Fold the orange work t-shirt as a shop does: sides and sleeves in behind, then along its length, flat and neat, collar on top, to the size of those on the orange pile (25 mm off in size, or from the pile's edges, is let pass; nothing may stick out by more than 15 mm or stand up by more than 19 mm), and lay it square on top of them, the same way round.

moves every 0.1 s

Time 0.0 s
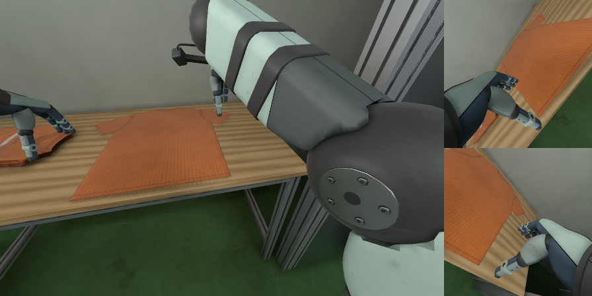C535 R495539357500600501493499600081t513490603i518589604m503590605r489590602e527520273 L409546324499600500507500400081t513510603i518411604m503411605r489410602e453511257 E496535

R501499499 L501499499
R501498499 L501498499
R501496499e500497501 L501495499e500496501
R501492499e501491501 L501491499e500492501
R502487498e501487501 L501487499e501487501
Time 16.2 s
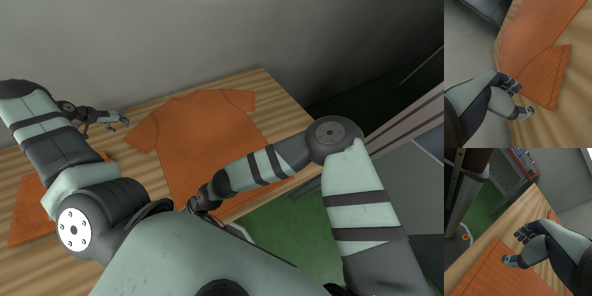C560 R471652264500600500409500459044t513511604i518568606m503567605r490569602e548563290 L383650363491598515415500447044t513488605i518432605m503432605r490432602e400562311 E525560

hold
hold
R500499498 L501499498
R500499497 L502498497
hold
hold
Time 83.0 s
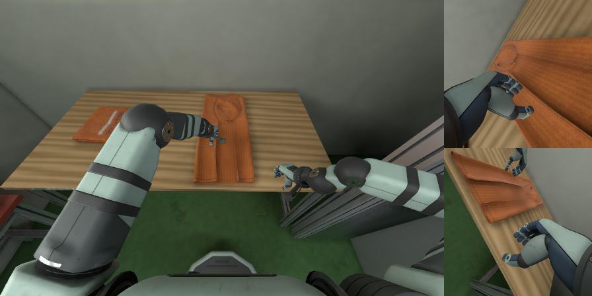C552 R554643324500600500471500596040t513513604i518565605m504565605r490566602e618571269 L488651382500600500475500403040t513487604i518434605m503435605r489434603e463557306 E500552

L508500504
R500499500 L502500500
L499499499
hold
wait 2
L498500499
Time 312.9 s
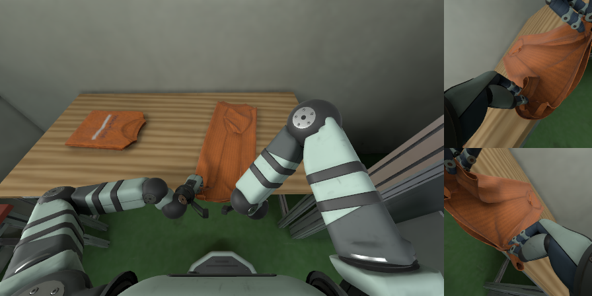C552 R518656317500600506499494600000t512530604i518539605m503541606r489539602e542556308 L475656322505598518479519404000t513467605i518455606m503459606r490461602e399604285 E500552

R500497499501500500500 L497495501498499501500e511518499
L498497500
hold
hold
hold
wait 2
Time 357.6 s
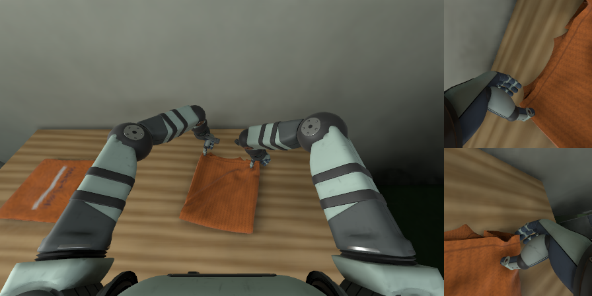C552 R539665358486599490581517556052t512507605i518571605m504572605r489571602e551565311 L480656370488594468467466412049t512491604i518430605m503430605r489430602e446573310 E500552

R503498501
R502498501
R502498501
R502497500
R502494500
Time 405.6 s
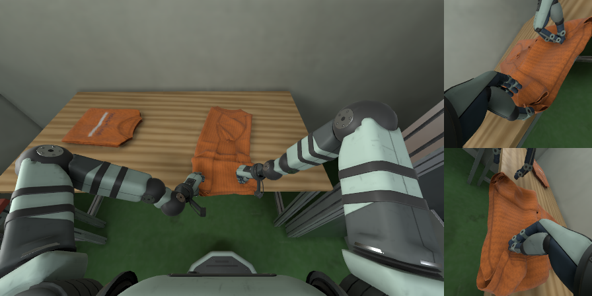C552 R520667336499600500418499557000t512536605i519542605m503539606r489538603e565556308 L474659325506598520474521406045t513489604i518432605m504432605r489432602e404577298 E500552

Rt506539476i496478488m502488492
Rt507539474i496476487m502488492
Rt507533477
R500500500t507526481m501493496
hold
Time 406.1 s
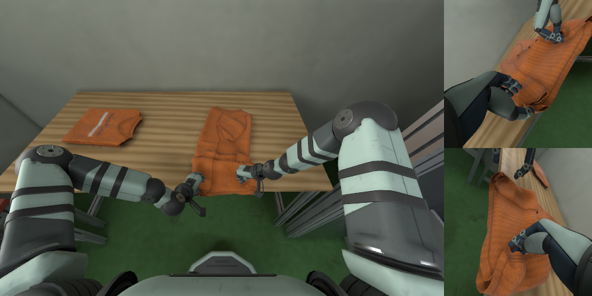C552 R520667336499600500418499557000t511551599i518538604m504533602r489538603e565556308 L474659325506598520474521406045t513489604i518432605m504432605r489432602e404577298 E500552

R501500499
R501500499
R501500500
hold
hold
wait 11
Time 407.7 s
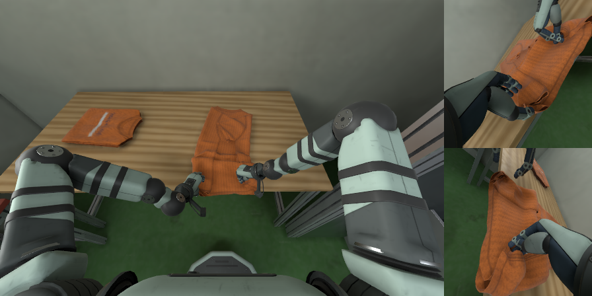C552 R520667336499600500418499557000t511551599i518538604m504533602r489538603e565556308 L474659325506598520474521406045t513489604i518432605m504432605r489432602e404577298 E500552

R500498498
R499495498
R498493497
R497492495
R496493494
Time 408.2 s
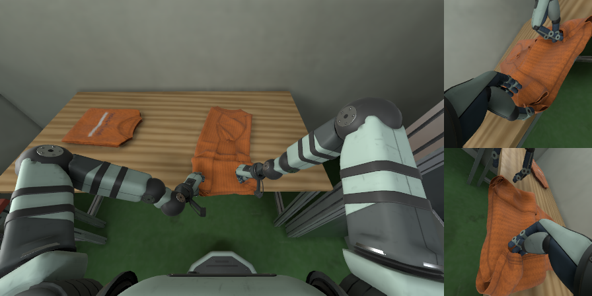C552 R519664335499600500418499557000t511551599i518538604m504533602r489538603e565554307 L474659325506598520474521406045t513489604i518432605m504432605r489432602e404577298 E500552

R496494494
R496496493
R495499492500501500500
R495500491500502500500
R495500490500502500500
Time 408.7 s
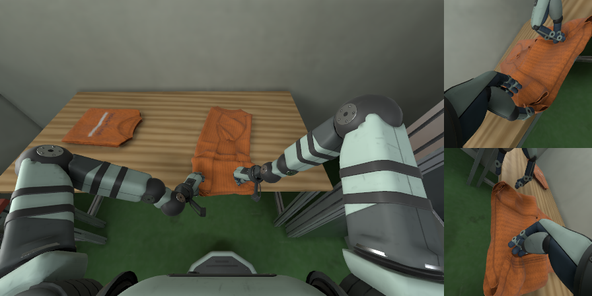C552 R516663331499600500419500559000t511551599i518538604m504533602r489538603e563552307 L474659325506598520474521406045t513489604i518432605m504432605r489432602e404577298 E500552

R496500490500502500500
R496500490500502500500
R496501491
R497501493500501500500t501486506i500504501m499509503r501504500
Ri501504500m499509502
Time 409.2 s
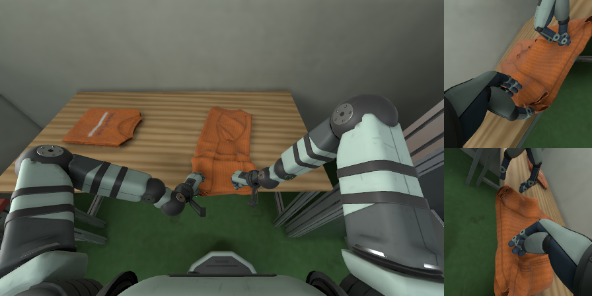C552 R514664327499600500421500561000t511548601i518541605m504534602r490540602e562552308 L474659325506598520474521406045t513489604i518432605m504432605r489432602e404577298 E500552

Rt500487505r500503500
hold
Ri501501500
Rt499489504
Ri501501501m498508503
hold
Rt498489503i501501501
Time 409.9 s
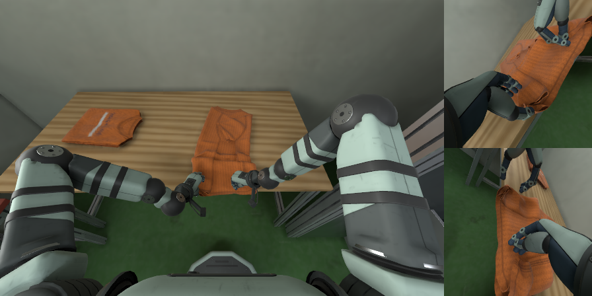C552 R514664327499600500421500561000t512547602i520541604m503537601r489542602e562552308 L474659325506598520474521406045t513489604i518432605m504432605r489432602e404577298 E500552

hold
hold
Rt498493502i500499500m499505503
Rt497494502
Ri501500500
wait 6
Rm500505503
hold
Rt496494501
hold
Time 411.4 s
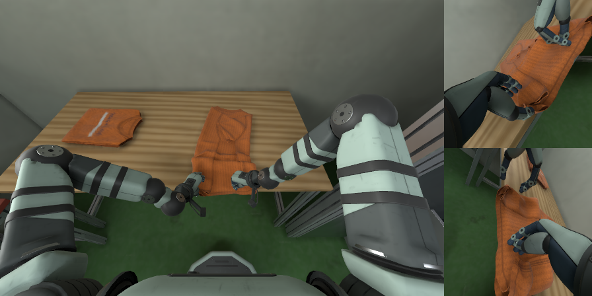C552 R515664327499600500421500561000t513547601i521540604m504537601r489542602e562552308 L474659325506598520474521406045t513489604i518432605m504432605r489432602e404577298 E500552

hold
R502497500500504500500i501500501m499504502
R503495501500508499500t495491502i501503501m499508503r500503500
R504494502499511499500t495481504i502510503m499516504r500508500
R505493502499514499500t495473504i501519502m498523504r500517500
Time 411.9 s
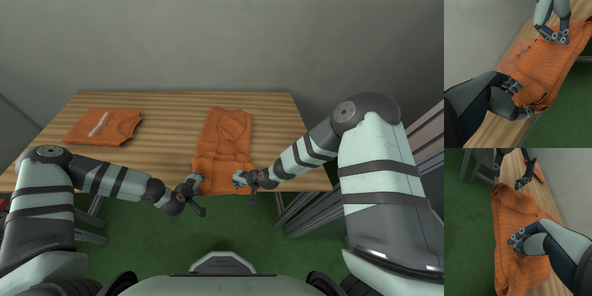C552 R516662328500600499427501569000t513545601i522543606m504539600r489545602e561550307 L474659325506598520474521406045t513489604i518432605m504432605r489432602e404577298 E500552

R507493502499516499500t495471503i501519501m499523503r501513500
R507493503499517499500i499513499m501513501r501509500
R507494502499517499500t501492500i498506499r500507500
R507496501498517498500i498502499
R507498500498516498500t502499500i498500499
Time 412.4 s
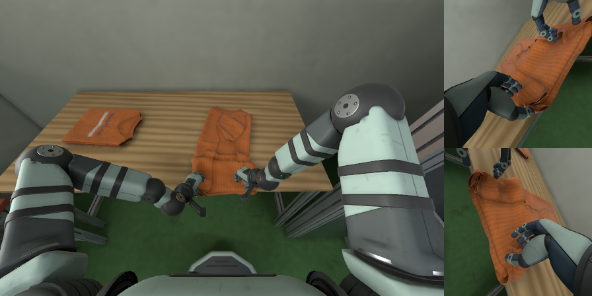C552 R519660329502600496452504588034t509516604i521562606m503562604r490562602e557545306 L474659325506598520474521406045t513489604i518432605m504432605r489432602e404577298 E500552

R507499499499516499500t502500500i498500499
R508501498499515500500i498500500e494502501
R509501499499515500500e495503502
R509502499499515499500t501501500i499500500e493503502
R507502499499514499500e490502501
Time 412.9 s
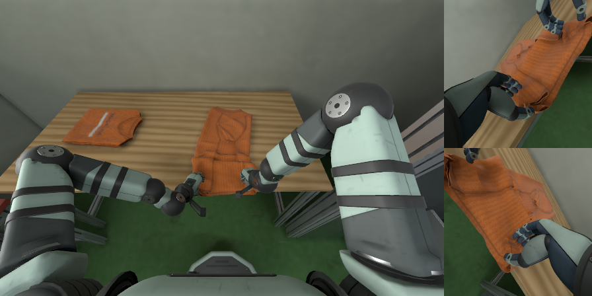C552 R524660329501600493479507598034t511516604i519562606m504562605r489563602e553546306 L474659325506598520474521406045t513489604i518432605m504432605r489432602e404578298 E500552

R505503499499513499500i499500500m500500501e488503501
R503504499499512500500t501500500e490505502
R501507499499507500500e493507503
R501509499m500499500e497510504
R501510500e499511504
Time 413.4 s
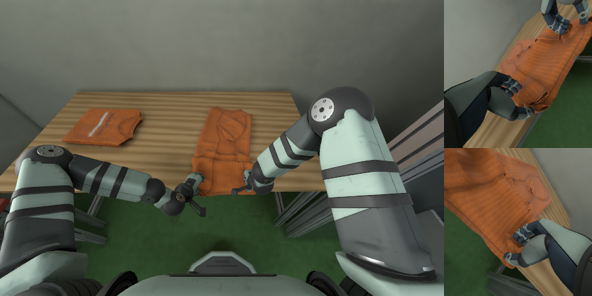C552 R525664329500600491496509600033t512516604i518562606m504562605r489563602e549549307 L474659325506598520474521406045t513489604i518432605m504432605r489432602e404577298 E500552

R501509501e501512504
R500508500e500509503
R500506500
R500504501
R501502501
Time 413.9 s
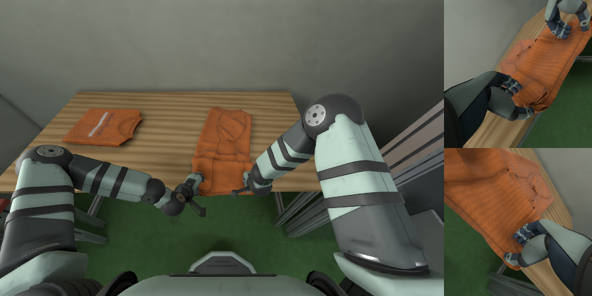C552 R525668330500600491495509600033t512516604i518562606m504561605r489563602e549552308 L474659325506598520474521406045t513489604i518432605m504432605r489432602e404577298 E500552

Rm500501500
R501501499
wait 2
R501500500t500501500i500498500m500500501r500498500
R501500502t500505500i500495500m500496501r500494500
R501501503i500495500
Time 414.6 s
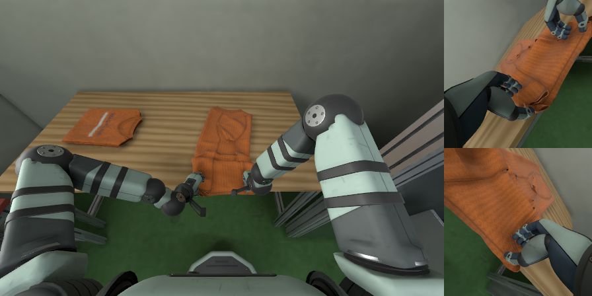C552 R525668331500600491495509600027t512519604i518558605m504558605r489559602e549553308 L474659325506598520474521406045t513489604i518432605m504432605r489432602e404577298 E500552

R501501502t500504500i500496500m500496500r500495500
R501500501t501500500i500499500m499500500r500497500
R501500501t501509498i499495498m500498499r500494500
Rt500501500i499500500m500500501r500500499
Rt500502500i500499500m500500501r500500499
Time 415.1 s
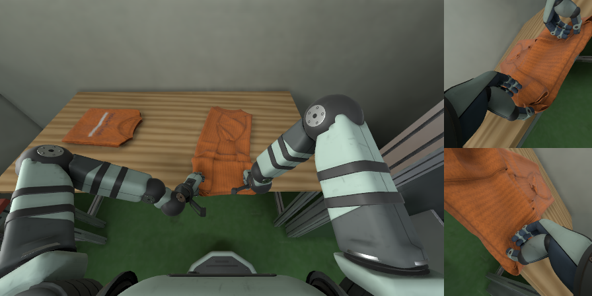C552 R525668332500600491495509600017t513525604i517554605m503554605r489554602e549553308 L474659325506598520474521406045t513489604i518432605m504432605r489432602e404577298 E500552

R500500499t501509498i500494499m500498500r500498500
Rt500501500i501500500m500500501r500500501
Rt499497501i500503501m500502501r500502500
Rm500503501
R501500499501500500500m500503501
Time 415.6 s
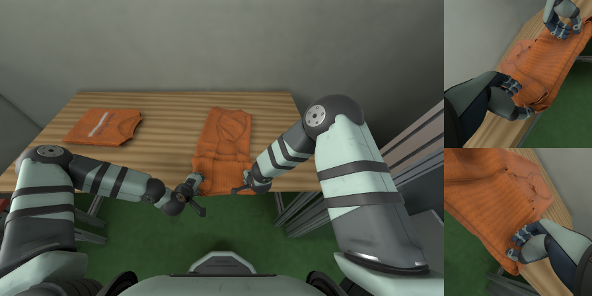C552 R525668332500600491495509600018t512524604i518554605m503554605r489555602e549553308 L474659325506598520474521406045t513489604i518432605m504432605r489432602e404577298 E500552

R501501499505500500500t500499500m500503500
R501502498508500500500
R500502498509500500500m500503501
R500502498508500501500i500502500m500503501
R500501498505500501500
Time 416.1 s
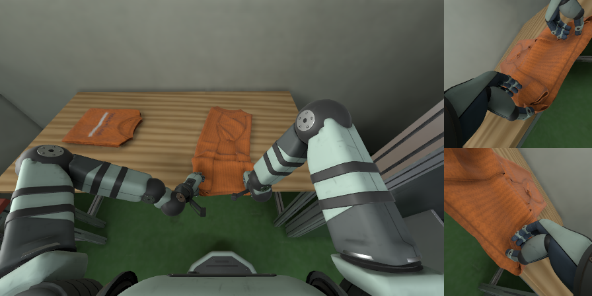C552 R525669332500600504495496600019t512524604i518555605m503555605r489556602e546556309 L474659325506598520474521406045t513489604i518432605m504432605r489432602e404577298 E500552

hold
Rm500502501
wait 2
R501501499503500500500
R501502499505500500500
R501502499506501500500m500502502
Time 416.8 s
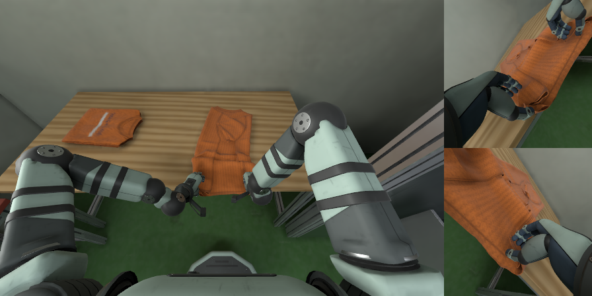C552 R525669332499600509495491599020t512524604i518556605m503556605r489556602e545558310 L474659325506598520474521406045t513489604i518432605m504432605r489432602e404577298 E500552

R500502499505500500500
R500502499503500500500i501500500
Ri500499500m500502501
hold
hold
R501502500t500502500i500497500m500496500r500497500
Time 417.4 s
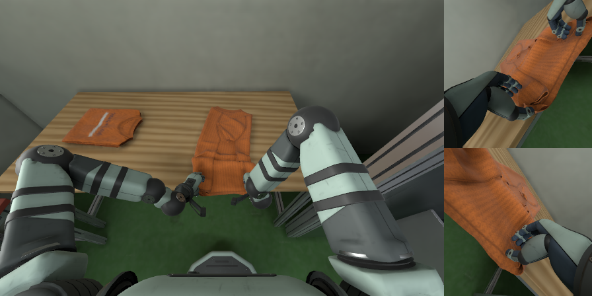C552 R525669332500599514496486599019t512524604i518555605m503555605r489556602e544560310 L474659325506598520474521406045t513489604i518432605m504432605r489432602e404578298 E500552

R501502501t500504500i500495500m500495500r500496500
R501502502i500495500m500495500r500496500
R501502503t501500500i500495500m500494500r500496500
Ri500494500m500494500r500496500
R501503503t500501500i500494500m500494500r500496500
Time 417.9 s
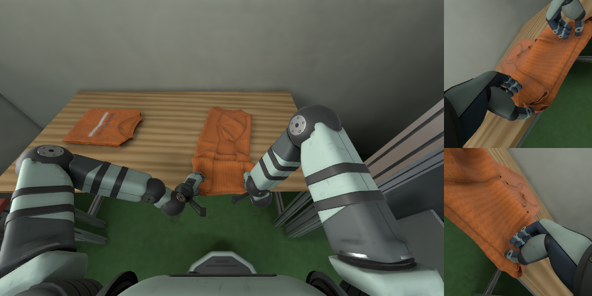C552 R525669333500599514496486599015t512521605i518548606m503548606r489550602e544560310 L474659325506598520474521406045t513489604i518432605m504432605r489432602e404578298 E500552

R501503503i500494500m500494500r500495500
R501503503i500494499m500494499r500495500
R501503502i500493498m500494499r500495500
Rm500494499r500495500
Rt502522494i499492497m500497498r500494500
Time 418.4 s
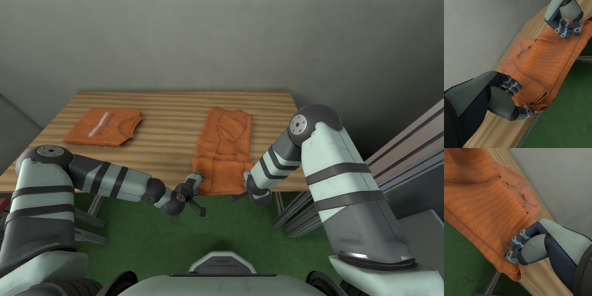C552 R525668334500599513496487599008t512518605i518538604m503539605r489542602e544559310 L474659325506598520474521406045t513489604i518432605m504432605r489432602e404578298 E500552

Rt504537486i498486493m501494496
Rt507546476i497480488m501490494
Rt506537478
Rt507535479i497480487m501489494
hold
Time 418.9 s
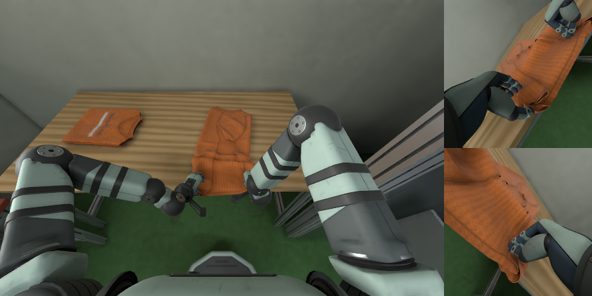C552 R525669334500599514496486599000t511532603i517536603m503538604r489538602e544560310 L474659325506598520474521406045t513489604i518432605m504432605r489432602e404578298 E500552

Rt507535479i497480487m501488494
hold
hold
Rt508534479m502487493
hold
hold
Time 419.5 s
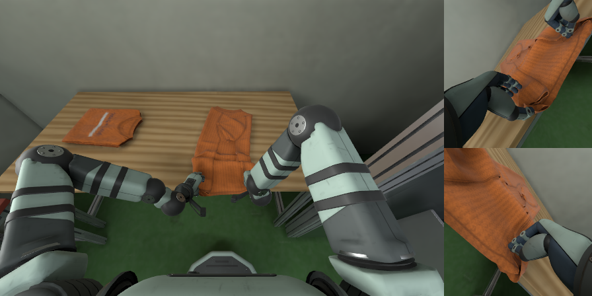C552 R525669334500599514496486599000t509535602i517535603m503539605r489538602e544559310 L474659325506598520474521406045t513489604i518432605m504432605r489432602e404578298 E500552

Rt509533479
Ri497482488
hold
hold
hold
hold
Rt510533479
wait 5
Rr502494497
hold
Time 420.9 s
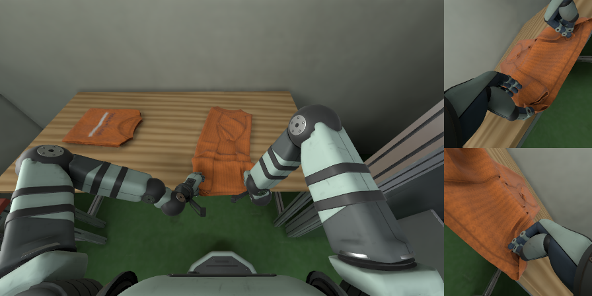C552 R525668334500599514496486599000t507536602i517533602m503540606r490537602e544559310 L474659325506598520474521406045t513489604i518432605m504432605r489432602e404578298 E500552

hold
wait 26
R500499498
R500495497
R498493497
R497491496m503484490r500497498
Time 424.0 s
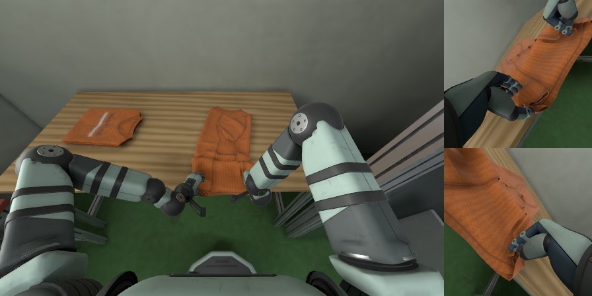C552 R524666333500599514496486599000t507539601i516529600m502543607r491533600e544558309 L474659325506598520474521406045t513489604i518432605m504432605r489432602e404577298 E500552

R498493497i498487491
hold
hold
hold
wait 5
R498499496
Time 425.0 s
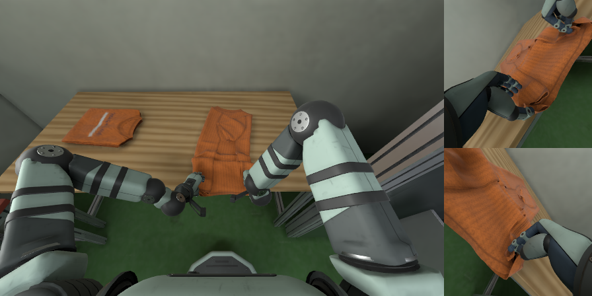C552 R524665333500599514496486599000t506539601i516529600m502544608r491533599e544557309 L474659325506598520474521406045t513489604i518432605m504432605r489432602e404577298 E500552

R496499493499500500500
R494499492498500500500
R494499492498500500500
R494499492498500500500
R495499492498500500500
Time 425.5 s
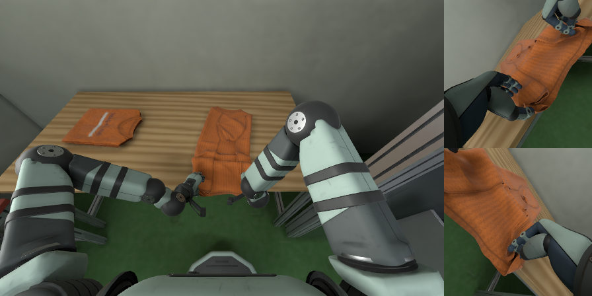C552 R521665329500599511496489599000t506539601i516529600m502544608r491533599e541556309 L474659325506598520474521406045t513489604i518432605m504432605r489432602e404577298 E500552

R495499492
R495499492499500500500
R494499493498500500500
R495498493498500500500
R497499495
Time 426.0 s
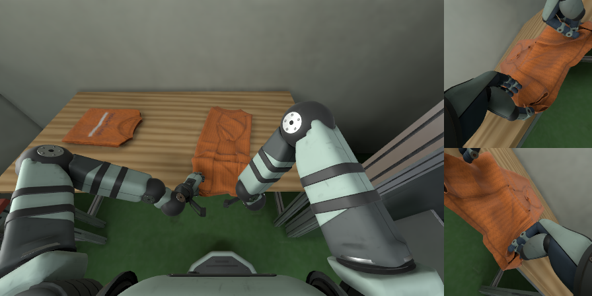C552 R518665326500600508496492600000t506539601i516529600m502544608r491533599e538556308 L474659325506598520474521406045t513489604i518432605m504432605r489432602e404577298 E500552

hold
hold
hold
hold
R502497499500499500500 L502498500500503500500t500496500i500504500m500503500r500504500
R504495499500498500500 L504497501501506500500t500493500i500507500m500507500r500507500
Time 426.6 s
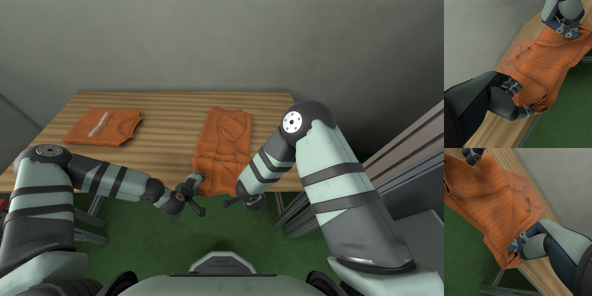C552 R518664326500600507495493600000t506539601i516528599m502544608r491533599e539556308 L475658325506598520471521407041t513488604i518434606m504434605r489434602e404577298 E500552

R506493499499498500500 L506497501501509500500t500490500i500510500m500509500r500510500
R507493499499497500500 L508496502501511499500t500489500i500511500m500511500r500511500
R508492499500496500500 L509496502501513499500t500490500i500506500m500505500r500505500
R509492499500496500500 L510496503502514499500t500497500i500505500m500505500r500505500
R510493499499496500500 L511497503502514499500t500497500m500503500
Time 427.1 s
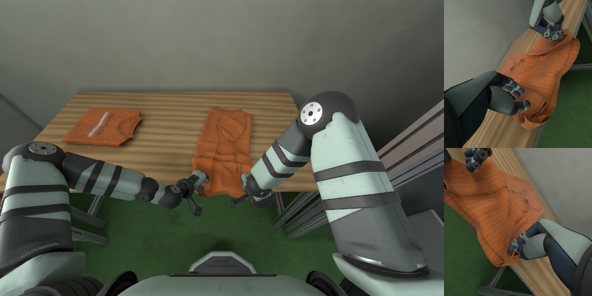C552 R522660326500600506488494599000t506539601i516528599m502544608r491533599e545550307 L479657327512597520451524416017t513476604i518446606m504445605r489446602e403574297 E500552

R511495498499496500500 L511498502501513499500t500497499i500504499m500501500
R513496499499496501500 L512499502501513499500t501485495i500510496m500504498
R514496499499496501500 L512499503501514499500t499500500i500501500m499500500
R516496499500497500500 L513499502501514499500t500494498i500503499m500502499
R517497499500497500500 L513499502501513499500t501489496i499505498m500504499
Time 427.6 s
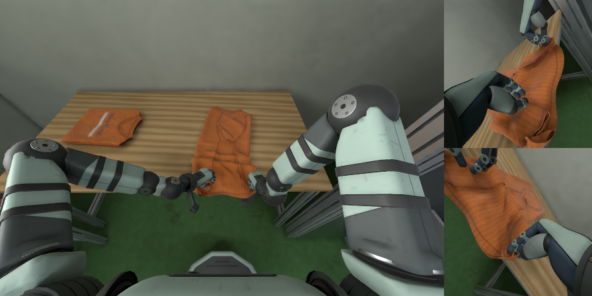C552 R529658325499600505482495598000t506539601i516528599m502544608r491533599e557546306 L485657329518597518434525430007t513469603i518452604m503448604r489447602e404572298 E500552

R517498499499496500500 L512500502501513499500t500505502i500496501m500500501
R515498499499496500500 L513501502501512498500t499509503
R511499499500496500500 L514502502501512498500
R507499499500497500500 L514503503501511498500
R503499499499498500500 L514503503501511498500e508508505
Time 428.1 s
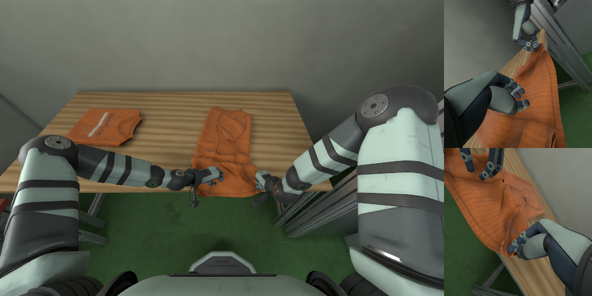C552 R535658326499600504475496597000t506539601i516528599m502544608r491533599e568546304 L493658331525596515419529449013t512473604i518448605m503448605r489447602e408573300 E500552

L515504502502512498500e510509506
L515506502502511498500
R500500499 L515506502501511498500
L515506502501511498500
L514506502501510498500
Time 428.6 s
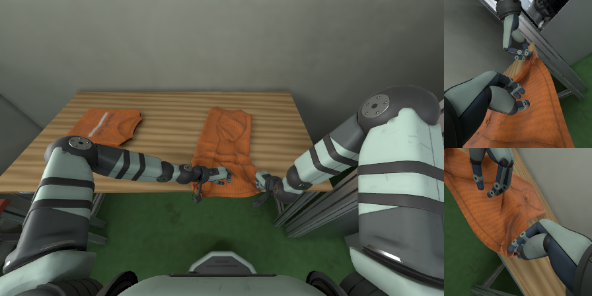C552 R535658326499600503475497597000t506539601i516528599m502544608r491533599e569546304 L501661332531595511412533466013t512474604i518448605m503448605r489447602e415577304 E500552

L512505502501508498500
L509504500500506499500
L505502500
hold
hold
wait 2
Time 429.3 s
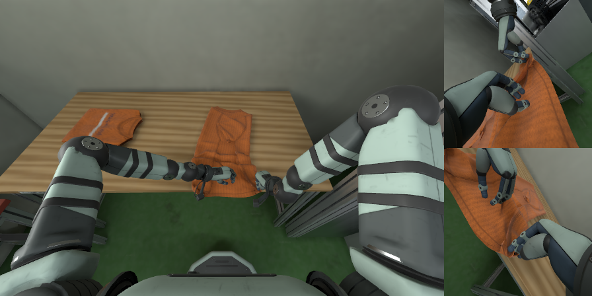C552 R535658325499600503475497597000t506539601i516528599m502544608r491533599e569546304 L505663333533594509410534474013t512474604i518448605m503448605r489447602e419579305 E500552

hold
hold
L499500499
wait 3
L501503499
L501507499
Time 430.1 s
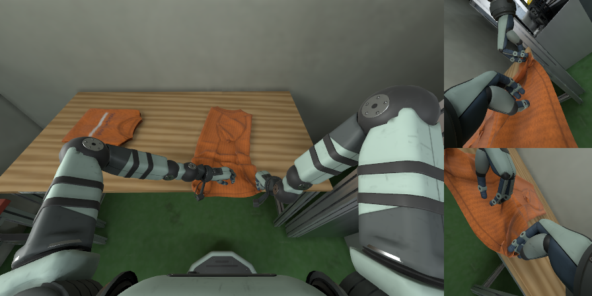C552 R535658326499600503475497597000t506539601i516528599m502544608r491533599e569546304 L505664333533594509410534474013t512474604i518448605m503448605r489447602e419579306 E500552

L501510499
L501510499
L501509499
L500508499
L500505498
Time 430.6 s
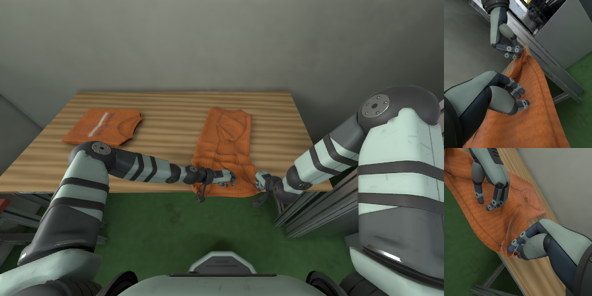C552 R535658326499600503475497597000t506539601i516528599m502544608r491533599e569546304 L505669333533594509410534474012t512473604i518448605m503448605r489447602e421584306 E500552

hold
hold
hold
R498500499 L500501499t501502501
R496500498
R493500498501499500500
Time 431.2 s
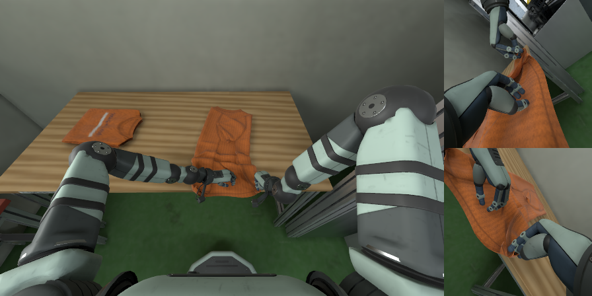C552 R535658325499600503475497597000t506539601i516528599m502544608r491533599e568546304 L505669333533594509410534474012t512472604i518448605m503448605r489447602e421584306 E500552

R491500498
R490500497500499500500 Lt501503501
R490501497500498500500
R489501497500498500500
R489501497
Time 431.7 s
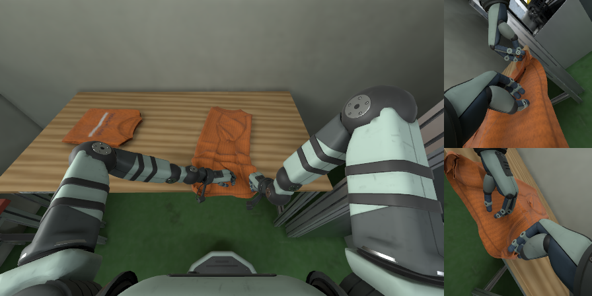C552 R529659324499600504472496596000t506539601i516528599m502544608r491533599e563547305 L505669333533594509410534474012t513473605i518448605m503448605r489447602e421584306 E500552

R489503496 Lt501504500
R489504496
R489506496
R489508496
R490509496
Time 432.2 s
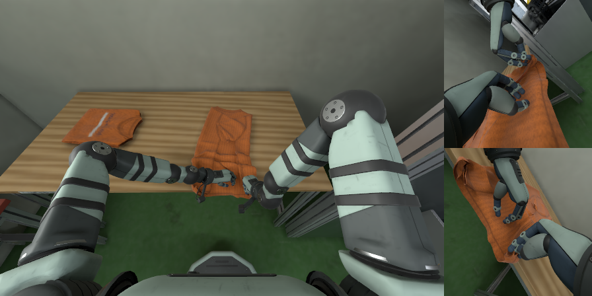C552 R523663322499600504472496596000t506539601i516528599m502544608r491533599e555550307 L506669333533594509410534474013t513473604i518448605m503448605r489447602e421584306 E500552

R490509496 Lt501504501
R492508497 L500501498500500500500
R494506497
R497503498
R499501498
